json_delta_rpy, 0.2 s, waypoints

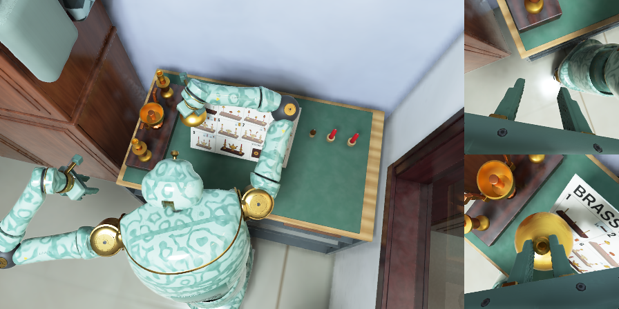R 515 -102 303, 28 14 -95, 45 -89 0, 22. L 331 298 268, 14 -26 -95, -88 -48 0, 47. Base. Camera -107 -131 1444, 34 -6 -94, -23 -97 -2

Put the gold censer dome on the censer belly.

{"right": {"position": {"x": 28.6, "y": 46.9, "z": -5.6}, "rotation": {"roll": 0.3, "pitch": -0.6, "yaw": -1.0}, "grip": 0.00}, "left": {"position": {"x": -0.4, "y": 0.0, "z": 0.2}, "rotation": {"roll": -0.1, "pitch": 0.0, "yaw": 0.0}}, "base": {"forward": -0.1, "left": 0.0, "turn_left": 0.0}}
